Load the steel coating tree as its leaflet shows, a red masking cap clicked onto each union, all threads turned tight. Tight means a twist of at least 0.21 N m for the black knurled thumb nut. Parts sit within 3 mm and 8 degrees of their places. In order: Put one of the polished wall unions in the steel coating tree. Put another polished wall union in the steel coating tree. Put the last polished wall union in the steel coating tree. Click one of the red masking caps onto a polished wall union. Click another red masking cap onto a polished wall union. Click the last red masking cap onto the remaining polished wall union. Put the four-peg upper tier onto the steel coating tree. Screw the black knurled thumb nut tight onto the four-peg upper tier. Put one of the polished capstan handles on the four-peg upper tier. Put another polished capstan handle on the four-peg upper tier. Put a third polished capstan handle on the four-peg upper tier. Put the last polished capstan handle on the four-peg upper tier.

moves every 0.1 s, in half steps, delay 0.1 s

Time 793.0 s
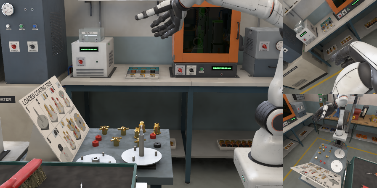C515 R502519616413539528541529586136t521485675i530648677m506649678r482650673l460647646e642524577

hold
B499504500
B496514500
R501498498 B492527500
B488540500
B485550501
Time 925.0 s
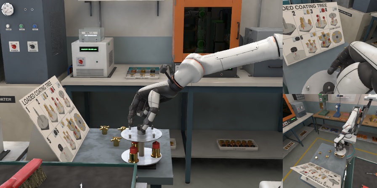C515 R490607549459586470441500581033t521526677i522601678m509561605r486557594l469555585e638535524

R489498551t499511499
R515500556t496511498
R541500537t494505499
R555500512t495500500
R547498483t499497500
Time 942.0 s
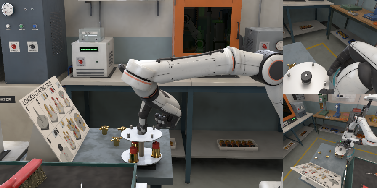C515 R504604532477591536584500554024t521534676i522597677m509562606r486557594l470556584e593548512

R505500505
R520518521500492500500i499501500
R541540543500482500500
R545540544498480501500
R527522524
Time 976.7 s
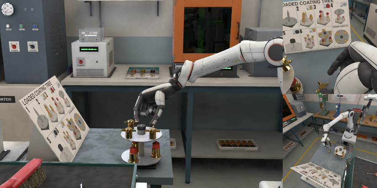C515 R499621590474579444409500542023t521535677i521598678m509561605r486557594l470555585e617540545

R507516517
R503504503502500499500
hold
hold
R502498499
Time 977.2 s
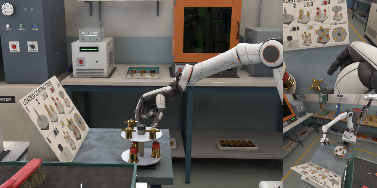C515 R500624594475579444409500541023t521535677i521598678m509561605r486557594l470555585e615542549

hold
R498504494
R492512486
R485524477
R481534470
R480538466
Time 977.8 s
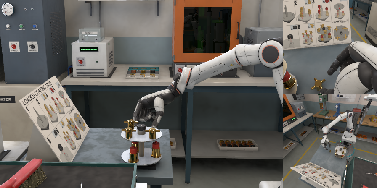C515 R498628591475579444409500541023t521535677i521598678m509561605r486557594l470555585e614542549

R483536467
R489532474
R495524481
R497514488
hold
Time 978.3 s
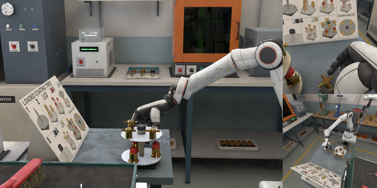C515 R494637584475579444409500541023t521535677i521598678m509561605r486557594l470555585e611543549

hold
hold
Rt500506500i500496500
R501498498
Rt500506500i500495500
Rt500505500i500495500
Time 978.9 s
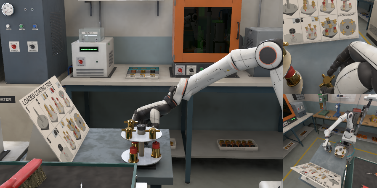C515 R494637583475579444409500541016t521540677i522595678m509561605r486557594l470555585e611543549

R502498499t500505500i500495500
Rt500502500i500495500
Rt500499500i500495500
Ri500495500
Ri500498500
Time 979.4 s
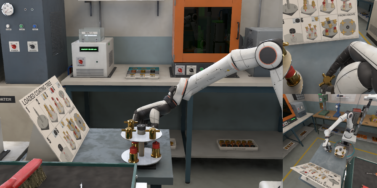C515 R494637583475579444409500541010t521544677i522588678m509561605r486557594l470555585e611543549

Rt501509498i501494498m500500499r500501499l500500499
Rt501516496i502488496m500500496r500500496l501500496
Rt502520494i503483494m500500495l501501496
R502486499m500500495r500500496l501501496
R502468499i503483494m500500495r500500496l501501496
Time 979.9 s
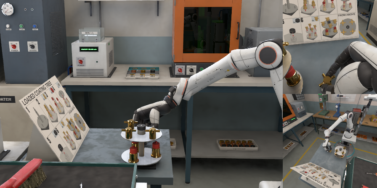C515 R494637583475579444409500541006t521546676i523586678m509562601r486557590l470556581e611543549

R505442495500504500500m500500496r500500496
R509422489500512500500m500500496r500501496l501501497
R515410477500520500500m500500496r500501496l500501497
R522408465500526500500
R526408451500528500500t502518495m500500496r500501496l500501497
